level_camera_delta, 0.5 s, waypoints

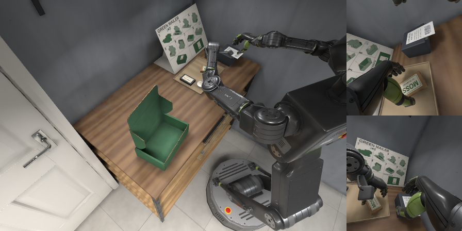R 375 704 986, -39 89 22, -34 -37 87, 45, tips 15 17 124, 21 76 125, 4 77 125, -12 77 122, -27 79 109. L 249 847 1007, -2 100 0, -20 0 -98, 80, tips 15 1 124, 21 -94 125, 4 -95 125, -12 -94 122, -27 -93 108. Base. Camera 1770, 0 82 58, 100 0 0

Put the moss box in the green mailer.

R500500500500500500501t500500500i500500500m500500500r500500500 L499541500500500500500t500500500i500500500m500500500r500500500l500498500 B500500500
